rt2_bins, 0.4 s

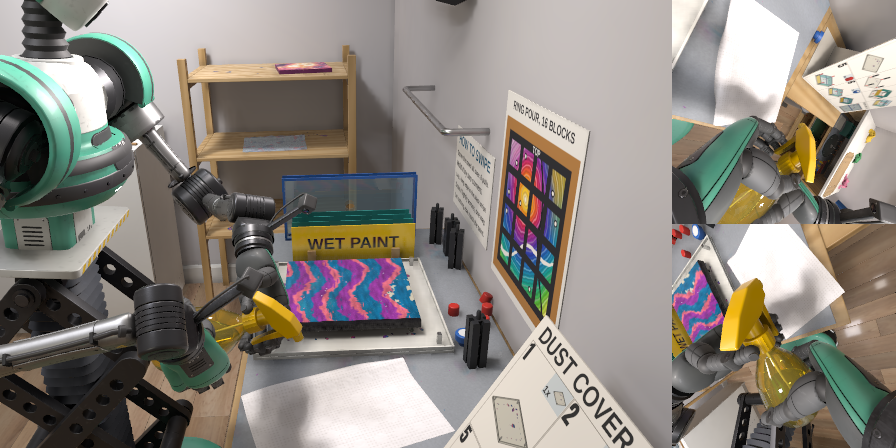R 277 -266 168, -30 93 -22, 38 -9 -92, 79, tips 17 -1 126, 21 92 127, 4 93 126, -12 95 122, -28 92 108. L 359 -289 194, -19 -98 0, -40 8 91, 43, tips 18 -19 124, 20 -76 125, 4 -77 124, -12 -76 122, -27 -77 109. Base. Camera 443 -943 613, 4 92 -39, 100 -5 -2

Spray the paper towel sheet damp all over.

0 113 123 128 128 128 128 84 128 128 128 128 128 128 128 128 128 128 128 128 128 128 128 112 123 128 129 128 128 158 128 153 136 128 111 132 128 123 129 128 125 128 128 125 128 128 128 128
